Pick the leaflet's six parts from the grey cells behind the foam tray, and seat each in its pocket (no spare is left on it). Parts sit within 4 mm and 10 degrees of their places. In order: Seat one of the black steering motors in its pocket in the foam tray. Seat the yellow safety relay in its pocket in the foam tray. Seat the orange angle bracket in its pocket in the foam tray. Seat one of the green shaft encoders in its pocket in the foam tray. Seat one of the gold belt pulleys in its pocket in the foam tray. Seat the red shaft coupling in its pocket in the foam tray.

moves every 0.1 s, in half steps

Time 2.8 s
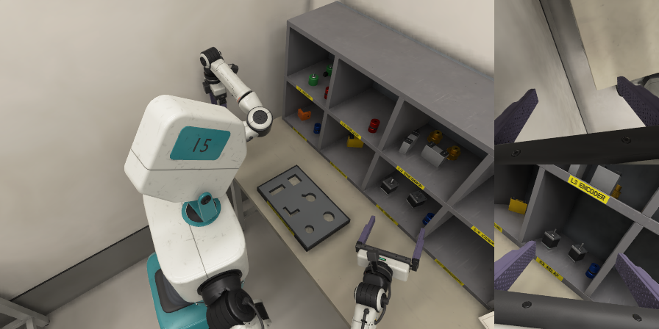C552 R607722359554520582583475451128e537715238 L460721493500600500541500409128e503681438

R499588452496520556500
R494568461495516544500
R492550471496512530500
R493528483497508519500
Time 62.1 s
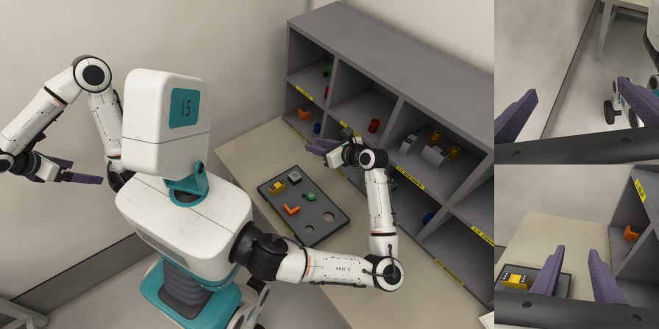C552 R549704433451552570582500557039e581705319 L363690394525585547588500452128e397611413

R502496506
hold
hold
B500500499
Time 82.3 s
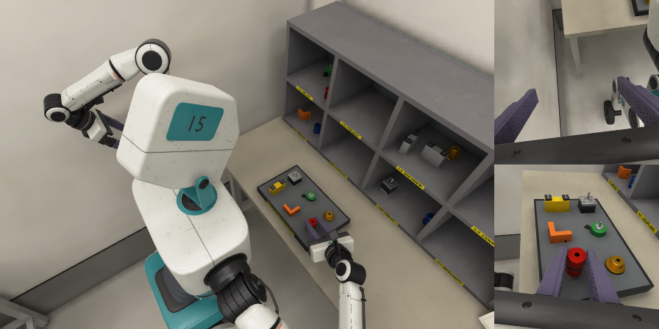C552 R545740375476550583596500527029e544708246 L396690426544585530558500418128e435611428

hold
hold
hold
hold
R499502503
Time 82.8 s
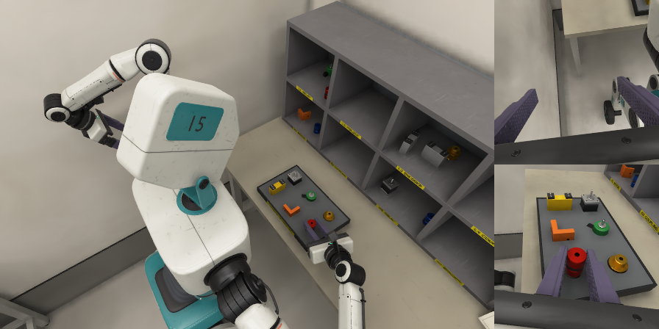C552 R545741375476550583596500527029e544708245 L396690426544585530558500418128e435611428

R499506507
R499508507
R499510503
R498510501
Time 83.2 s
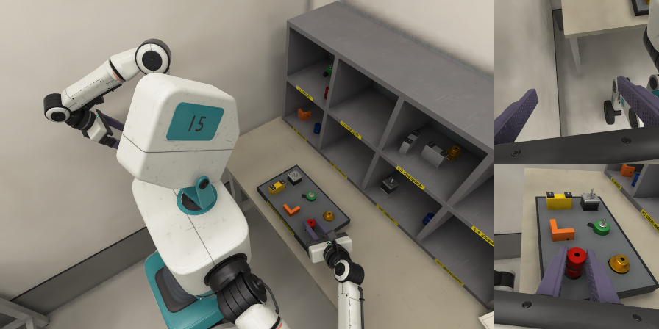C552 R545743376476550583596500527029e544709246 L396690426544585530558500418128e435611428

R500510500
R500512500
R500512500
R500510500
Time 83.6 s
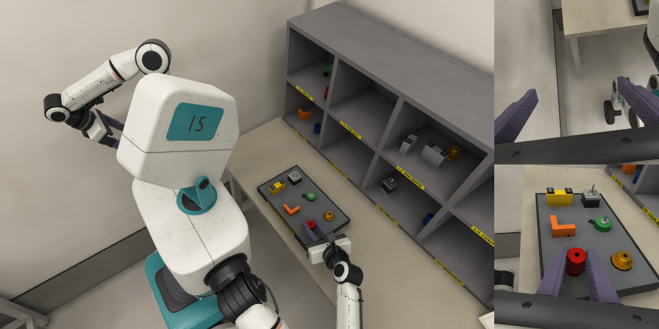C552 R545745376476550583596500527029e544710246 L396690426544585530558500418128e435611428

R500510500
R500512500
R500512500
R500510500
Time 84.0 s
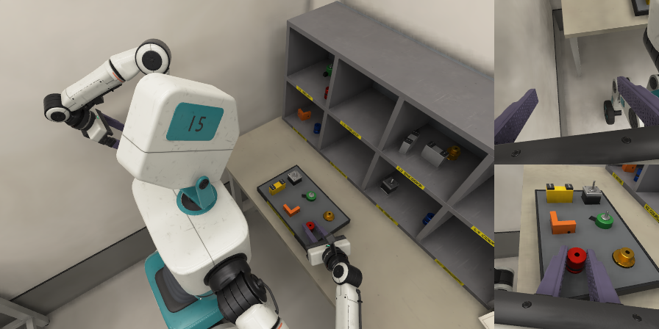C552 R545748376476550583596500527029e543711247 L396690426544585530558500418128e435611428

R500506500
hold
hold
R500504500500500500523
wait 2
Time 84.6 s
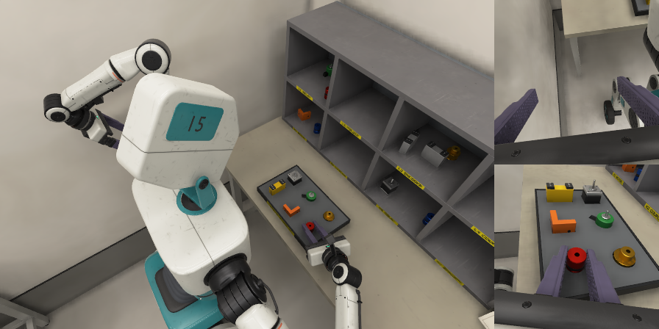C552 R545748376476550583596500527035e543712246 L395690426544585530558500418128e435611428

hold
hold
hold
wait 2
R501480497
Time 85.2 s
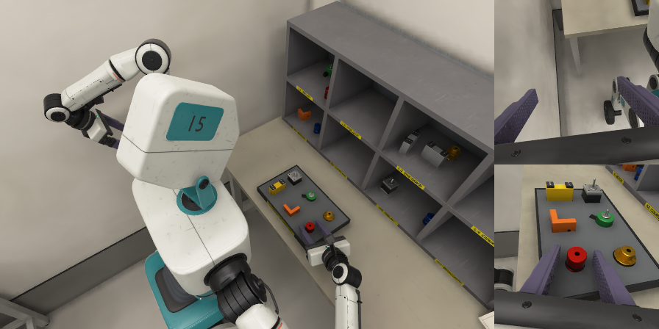C552 R545748376476550583596500527052e543712247 L396690426544585530558500418128e435611428

R499458494
R501438482497496499500
R501426467493494499500
R501430443488490497500
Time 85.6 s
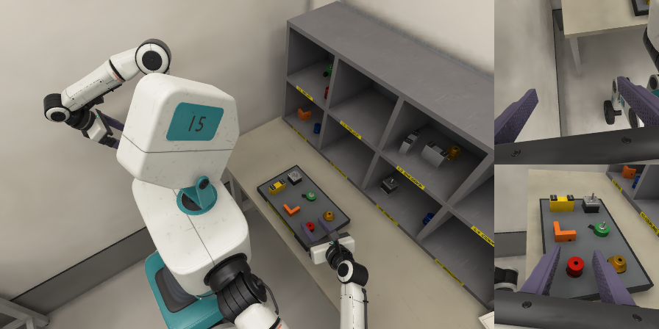C552 R545736371475552581596500529052e544704244 L396690426543585530558500418128e435611428

R501440421484486494538
R502450410483484492500
R501458410483484492500
R501464428487486495500
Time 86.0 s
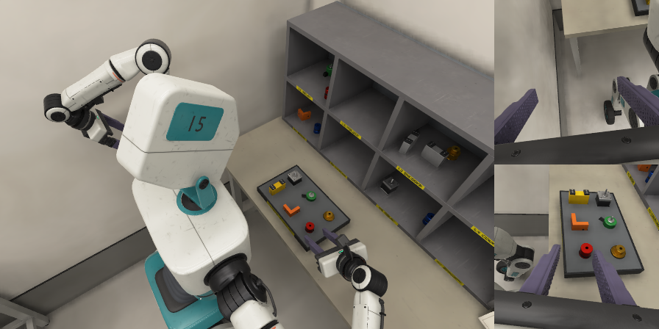C552 R545724353470564571592499539062e538683235 L396690426544585530558500418128e435611428

R503470451490490498500
R502482475496494500500
hold
hold
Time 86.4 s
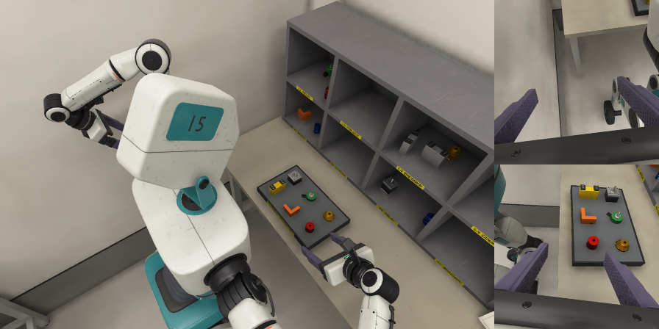C552 R545720346468567567590500543090e535676233 L396690426544585530558500418128e435611428

hold
hold
hold
hold
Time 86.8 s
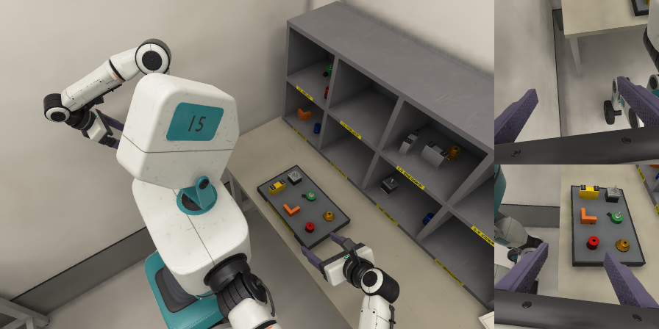C552 R545720346468567567590500544090e535676233 L396690426544585530557500418128e435611428

hold
hold
hold
hold
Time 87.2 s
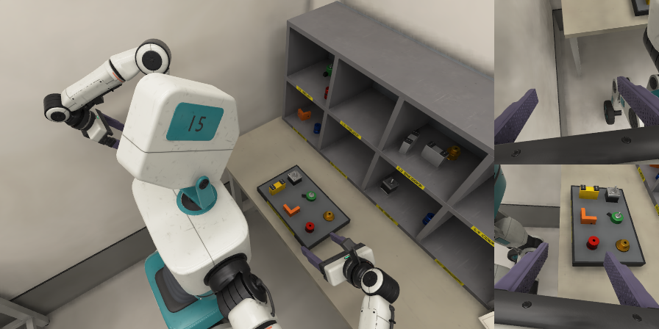C552 R545720346468567567590500544090e535676233 L396690426544585530558500418128e435611428

done
